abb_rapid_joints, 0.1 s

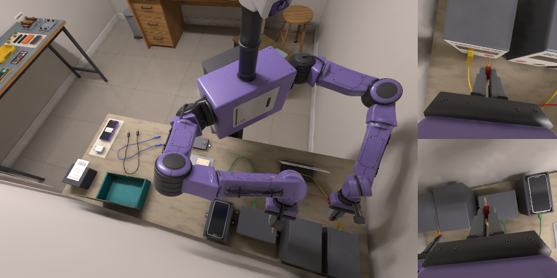R joints 125 30 58 110 63 94 86, 514 -147 1093, 32 -27 -91, -66 -75 0, 12. L joints 95 35 62 87 79 48 -1, 610 117 933, 31 -28 -91, -66 -75 0, 12. Torso joints 831. Base. Camera 482 -302 1851, -44 11 -89, 44 89 -10
T_ROB_R: MoveAbsJ [125.4,30.1,57.9,109.6,63.4,93.9,85.8], vmax, fine, tool0;
T_ROB_R: g_MoveTo 11.8;
T_ROB_L: MoveAbsJ [95.4,34.7,62.4,86.8,78.6,48.2,-1.5], vmax, fine, tool0;
T_ROB_L: g_MoveTo 11.8;
Set_torso [830.5];
Set_base [0.0,0.0,0.0];

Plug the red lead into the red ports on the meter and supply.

T_ROB_R: MoveAbsJ [125.5,30.2,57.9,109.8,63.4,93.9,85.8], vmax, fine, tool0;
T_ROB_R: g_MoveTo 0.0;
T_ROB_L: MoveAbsJ [91.5,32.1,62.2,82.8,78.0,45.1,-0.7], vmax, fine, tool0;
T_ROB_L: g_MoveTo 0.0;
